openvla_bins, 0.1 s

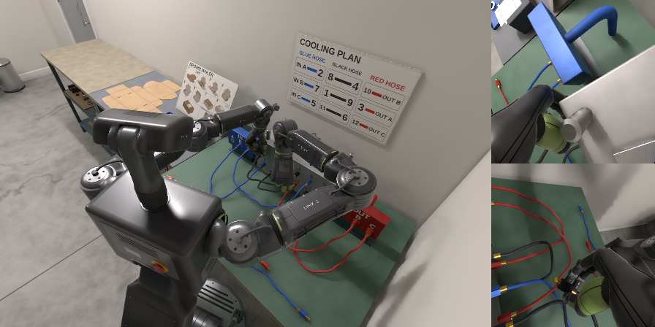R 147 79 966, 4 49 87, -4 87 -49, 10, tips 15 33 124, 23 59 126, 5 56 124, -10 43 56, -22 41 51. L 76 -46 1161, 37 87 34, 69 -1 -72, 9, tips 10 -35 123, 23 -59 125, 5 -58 125, -10 -42 56, -22 -42 51. Base. Camera 922, 2 -71 -70

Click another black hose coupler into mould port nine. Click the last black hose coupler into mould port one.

129 128 128 128 128 128 0 128 128 128 128 128 128 128 128 128 128 128 128 128 128 128 126 129 127 128 130 129 0 128 128 128 128 128 128 128 128 128 128 128 128 128 128 128 128 128 128
